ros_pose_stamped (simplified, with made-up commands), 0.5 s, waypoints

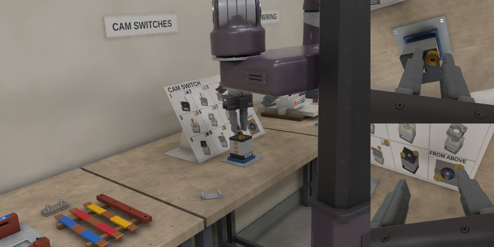R 454 -214 161, 53 53 -67, 71 -70 1, 66. L 355 -8 110, 0 -1 -100, -11 -99 1, 27. Base. Camera -690 713 466, 87 -43 -25, -46 -89 -8
right_pose: {position: {x: 0.4543, y: -0.2142, z: 0.1606}, orientation: {x: -0.841, y: -0.356, z: -0.378, w: 0.153}}
right_gripper: {position: 0.0664}
left_pose: {position: {x: 0.3548, y: -0.0080, z: 0.1098}, orientation: {x: 0.998, y: -0.056, z: 0.002, w: 0.006}}
left_gripper: {position: 0.0268}
base: {forward: 0.0000, left: 0.0000, turn_left: 0.000}

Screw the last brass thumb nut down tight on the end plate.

right_pose: {position: {x: 0.4541, y: -0.2142, z: 0.1607}, orientation: {x: -0.841, y: -0.356, z: -0.378, w: 0.153}}
left_pose: {position: {x: 0.3549, y: -0.0073, z: 0.1964}, orientation: {x: 0.998, y: -0.056, z: 0.002, w: 0.005}}
left_gripper: {position: 0.0598}
base: {forward: 0.0001, left: 0.0000, turn_left: 0.000}
